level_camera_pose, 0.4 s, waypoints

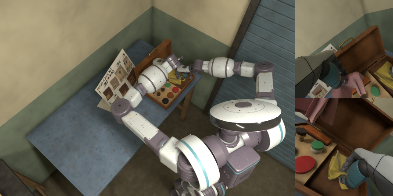R 271 1576 1156, -1 100 0, -77 -1 64, 8, tips 22 47 150, 30 74 153, 6 76 153. L 83 1350 1045, 0 100 0, 71 0 -71, 0, tips 20 -46 154, 30 -64 155, 7 -63 153. Base. Camera 1608, 0 85 52, 100 0 0
R568894539499600500423499564008t500500500i500500500m500500500 L521837511500600500571500429000t500500500i500500500m500500500 B500500500

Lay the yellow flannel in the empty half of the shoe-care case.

R569894538499600500423499564000t502522492i500485494m500490497 Lt505466485i498523490m500508496
